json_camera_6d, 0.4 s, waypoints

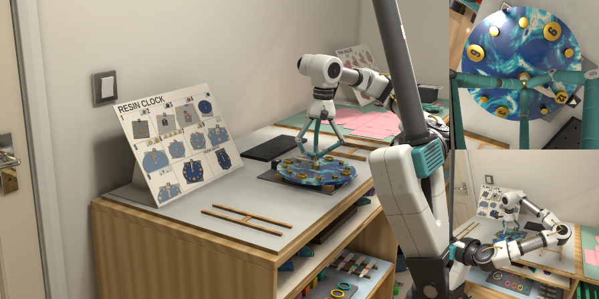R 280 43 1608, -5 96 28, -82 -20 53, 7, tips 0 -8 167, 9 5 167, -10 6 167. Base. Camera 1418, 0 -95 -30
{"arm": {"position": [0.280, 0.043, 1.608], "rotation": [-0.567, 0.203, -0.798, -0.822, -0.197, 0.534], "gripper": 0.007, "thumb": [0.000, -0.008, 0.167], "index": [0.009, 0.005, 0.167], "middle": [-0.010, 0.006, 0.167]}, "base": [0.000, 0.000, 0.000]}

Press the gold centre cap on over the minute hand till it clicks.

{"arm": {"position": [0.280, 0.051, 1.610], "rotation": [-0.567, 0.202, -0.799, -0.822, -0.198, 0.534], "gripper": 0.000, "thumb": [0.000, -0.004, 0.165], "index": [0.001, 0.002, 0.162], "middle": [-0.001, 0.003, 0.163]}, "base": [0.000, 0.000, 0.000]}
